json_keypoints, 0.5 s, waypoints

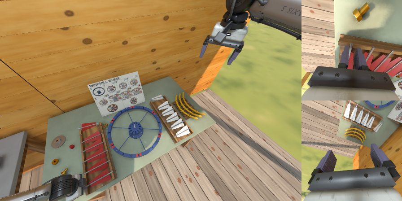R 616 -287 605, 0 0 -100, 55 83 -1, 94. L 243 375 72, 0 0 -100, 91 42 0, 17. Base. Head -3 52. Camera 235 -4 821, 62 -4 -78, -6 -100 0
{"right": {"points": [616.4, -286.1, 725.5, 584.6, -334.1, 605.8, 647.5, -239.1, 605.1]}, "left": {"points": [243.1, 375.3, 191.9, 260.0, 383.2, 71.9, 226.0, 367.5, 72.0]}, "base": [0.0, 0.0, 0.000], "head": [-0.057, 0.899]}

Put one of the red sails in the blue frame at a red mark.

{"right": {"points": [616.4, -286.1, 725.5, 584.6, -334.2, 605.8, 647.5, -239.1, 605.2]}, "left": {"points": [242.0, 374.2, 162.7, 259.0, 382.0, 42.7, 224.8, 366.6, 42.7]}}
